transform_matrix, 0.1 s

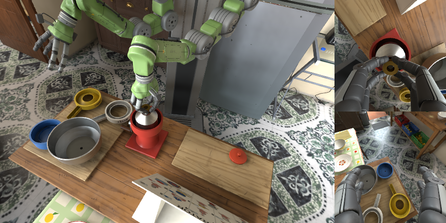R 464 -569 360, 51 -49 -71, -70 -72 0, 126, tips 18 -74 147, 18 74 147, -18 74 147, -18 -74 147. L 558 -184 237, 0 1 -100, 62 -78 -1, 5, tips 20 10 143, 18 -11 144, -18 -14 145, -18 14 145. Base. Camera 1051 -93 807, -65 -1 -76, -8 100 5
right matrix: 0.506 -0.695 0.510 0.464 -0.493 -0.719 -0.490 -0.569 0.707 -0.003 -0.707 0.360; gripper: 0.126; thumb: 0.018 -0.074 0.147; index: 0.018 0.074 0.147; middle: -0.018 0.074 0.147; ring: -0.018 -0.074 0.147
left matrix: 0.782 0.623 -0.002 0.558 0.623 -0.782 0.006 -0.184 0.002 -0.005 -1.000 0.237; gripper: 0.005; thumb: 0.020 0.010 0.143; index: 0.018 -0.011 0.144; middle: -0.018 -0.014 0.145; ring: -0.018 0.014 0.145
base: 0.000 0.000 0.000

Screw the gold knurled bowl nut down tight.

right matrix: 0.506 -0.695 0.510 0.463 -0.493 -0.719 -0.490 -0.568 0.708 -0.003 -0.707 0.360
left matrix: 0.780 0.626 0.001 0.557 0.626 -0.780 0.006 -0.184 0.004 -0.004 -1.000 0.239; gripper: 0.000; thumb: 0.019 -0.001 0.137; index: 0.018 0.010 0.133; middle: -0.018 0.009 0.133; ring: -0.018 -0.011 0.132
